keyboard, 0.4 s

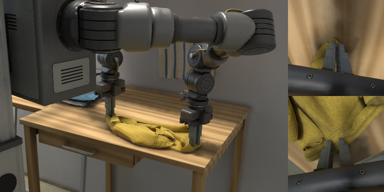R 182 506 1091, 0 100 0, 75 0 66, 13. L -115 473 1266, 0 100 0, 71 0 71, 5. Base. Camera 524, 1 31 95, 100 -3 0

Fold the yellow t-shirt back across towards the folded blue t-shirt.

L> a17 r2 w6 z2
